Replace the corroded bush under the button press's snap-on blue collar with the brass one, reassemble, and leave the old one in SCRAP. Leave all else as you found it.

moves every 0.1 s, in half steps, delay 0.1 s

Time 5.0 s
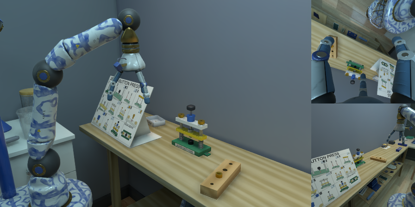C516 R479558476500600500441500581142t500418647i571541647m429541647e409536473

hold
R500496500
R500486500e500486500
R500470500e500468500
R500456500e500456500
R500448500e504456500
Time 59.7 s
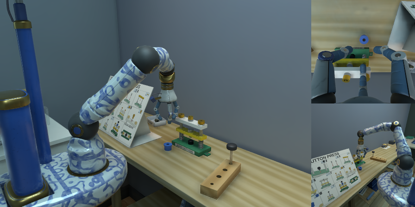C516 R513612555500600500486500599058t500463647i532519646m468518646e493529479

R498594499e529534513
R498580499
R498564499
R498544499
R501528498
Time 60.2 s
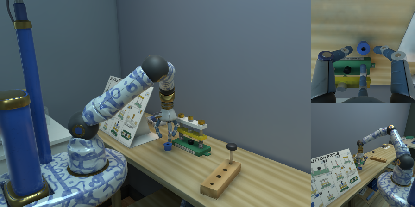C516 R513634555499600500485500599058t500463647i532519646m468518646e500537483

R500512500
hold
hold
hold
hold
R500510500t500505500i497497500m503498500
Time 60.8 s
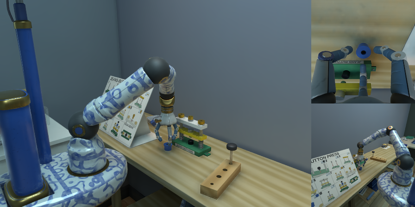C516 R513638555500600500485500599058t500463647i532519646m468518646e501539484

R500520500
R501528503t500505500i496498500m503498500
R501532503t500505500i496498500m503498500
R500528500t500505500i496498500m503498500
R500518500t500505500i496498500m503498500
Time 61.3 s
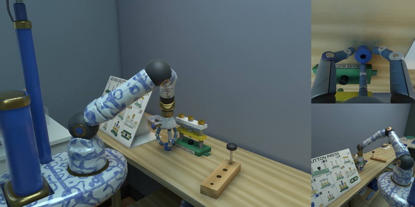C516 R513644556500600500485500599047t500470647i527516646m472516646e502541486

R500508500t500505500i496498500m503498500
Rt500505500i496498500m503498500
Rt500505500i497498500m503499500
Rt500501500i501500500m503499501
Rt500499500i501500500m503499501
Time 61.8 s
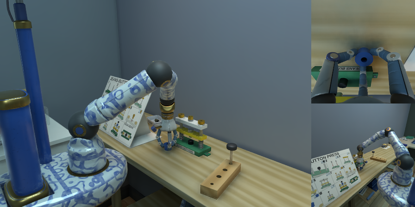C516 R513646555500600500485500599036t500477647i523514647m476514646e503542487

Rm504498500
Rt500501500m501499500
Rt500507498i493496498m507496497
Rt500510496i488493495m511494495
Rt500508497i490494496m510494496
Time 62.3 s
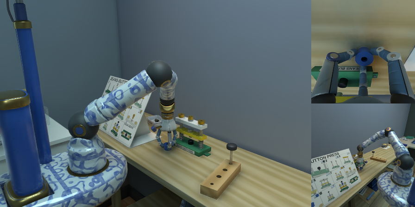C516 R513646555500600500485500599034t500477647i524514647m479513646e503542486

Rt500509496i488493495m511493495
Rt500510496i487492494m513492494
Rm513493494
R500498500
R500488500i487493495e500500493
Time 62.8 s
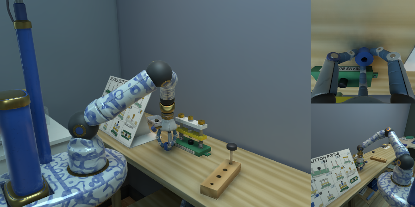C516 R513646555500600500485500599032t500478646i523513646m479512646e503542487

R500476500
R500460500
R500444500
R500422500
R500404500t500510496i486493494m514493494e473462479
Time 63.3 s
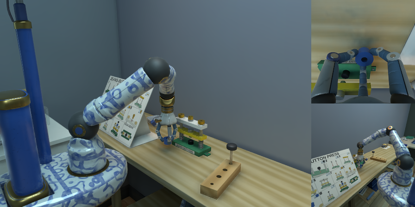C516 R513636555500600500485500599032t500478646i523513646m479512646e501539484

R500392500t500512495i484491493m516492493e471464478
R503390499t500513494i482490491m518491491
R513392501t500514494i481490491m519490491
R528398503
R555416506
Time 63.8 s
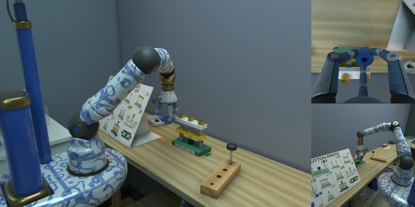C516 R516606556500600500485500599032t500479646i522514646m479512646e492528480

R578436506e519518519
R594460508e532534529
R597484506e535540535
R581508505m519491491e529538532
R561526504e525534525
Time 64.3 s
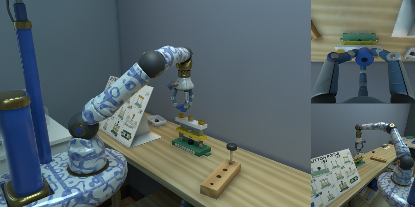C516 R535596557499600500485499599032t500479646i522514646m479512646e497533485

R534532502e518524513
R515526502
R504516500
R500506500
Rm520492491
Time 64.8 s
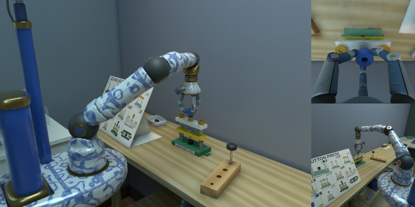C516 R542602558499600500485500599032t500479646i522514646m479512646e501539488

hold
hold
Rt500510496i483491493m517493493
Rt500508497i486493494m514494494
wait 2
R501500498t500513494i480490490m520491490
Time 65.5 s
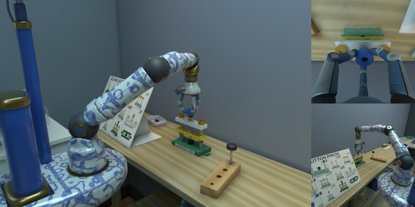C516 R542602558500600500485500599032t500479646i523514646m479513646e501539488

R502502497t500514493i478490489m521490489
R503504495
R502506497i478489489
R500508500
R500508500
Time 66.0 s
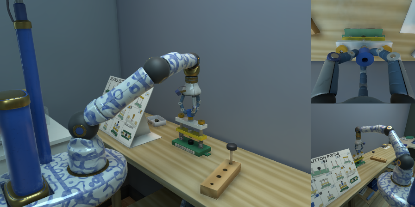C516 R542603557500600500485500599032t500480645i522514646m479513646e501539487

R500510500
R498510499
R500510500
R500510500
R500512500
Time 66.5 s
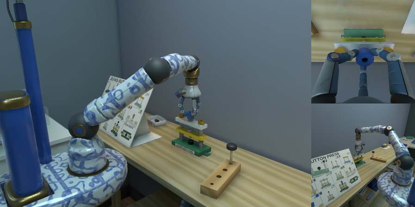C516 R542606557500600500485500599032t500480645i522514646m479513646e501540487

R500512500
R500510500t500513495i478489489m522491489
R500510500
R500510500
R500510500
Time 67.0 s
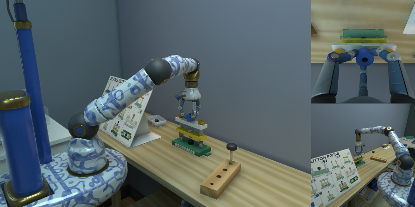C516 R542609557500600500485500599032t500480646i522514646m479513646e502540487

R498510499
R498514499t500515493i475488487m525490487
R500500500t500518491i473486485m527488485
Rt500519491i471486484m528487484
hold
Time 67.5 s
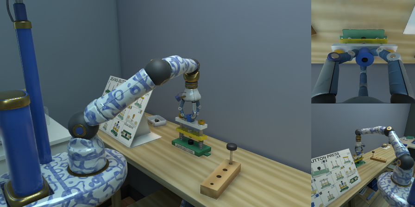C516 R542610557499600500485499599031t500480646i522514646m480513646e502541487

Rm528488484
hold
hold
R500498500
Rt500513494i477490489m522492489
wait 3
Rt500507497i488495495m512496495
Rt500501500i499500500m501500500
R500500500t500499500i501500500m499500500
Rt500499500i501501500m499501500
Rt500498500i501501500m499501500
Rt500498500i502501500m498501500
Rt500489500i508504500m492504500
R500498500t500488500i508504500m491505500
R500484500t500490500i505503500m494503500
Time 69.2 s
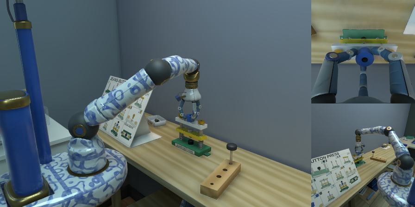C516 R542610557500600500485500599042t500474646i527516646m475515646e502541487

R500466500i501500500m497501500
R501446494
R507434485
R522442460500502500500
R538462434e496494465
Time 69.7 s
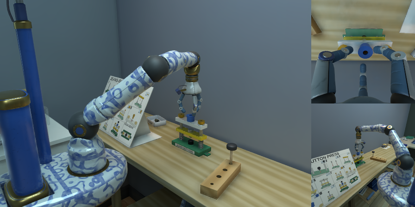C516 R543599556500600500485500599057t500464647i532518646m469518646e499537487

R548484414e502502452
R552498408e503506450
R550506407498500499500e504508451
R550510407
R553512406
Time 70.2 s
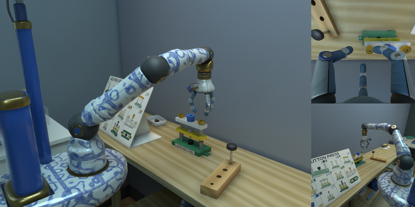C516 R554595535500600501486499599057t500464647i532518646m469518646e499537476

R553512406
R552516408
R550520411498502499500
R547530416e513530468
R541540426
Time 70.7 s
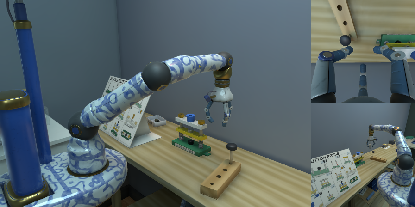C516 R568599511500600500486500599057t500464647i532518646m469518646e500541466

R530546443
R519546465
R509538482
R504528493
R501514498
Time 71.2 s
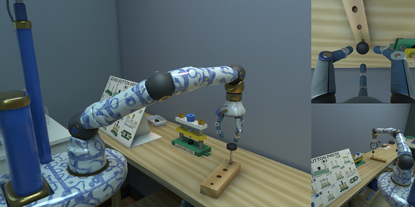C516 R575610498500600500487500599057t500464647i532518646m469518646e503548460

hold
hold
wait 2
R499510502t500505500i496498500m504498500
R499522502
R499532502t500505500i496498500
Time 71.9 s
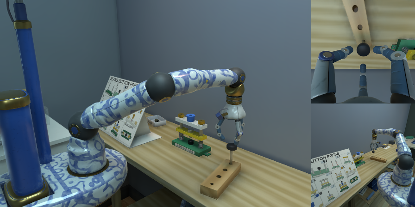C516 R575612498500600500487500599055t500465646i531518646m469518646e503548460

R499536502t500505500i496498500m504498500
R500530500t500505500i496498500m504498500
R500520500t500505500i496498500m504498500
R500510500t500505500i496498500m504498500
Rt500505500i496498500m504498500
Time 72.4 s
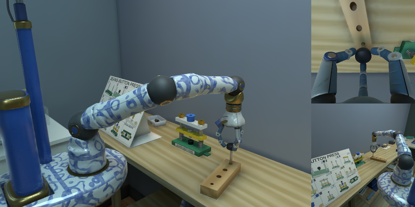C516 R575620498500600500487500599040t500473646i525515646m475514646e504551459

R500500500t500502499i497498499m503498499
Rt500507497i490493496m510493496
R500500500t500513494i483489492m517489492
R500490500t500515494i481489491m518489491
R500476500i482490491m518490491
R500458500t500514494e496492502
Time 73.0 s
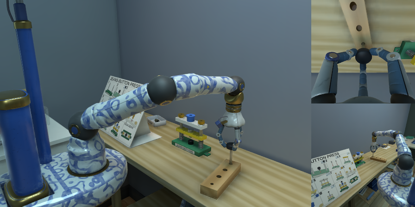C516 R575619498500600500487500599035t500476646i523513646m478513646e504551459

R498444503
R494426510
R487412525
R475412544
R465422561
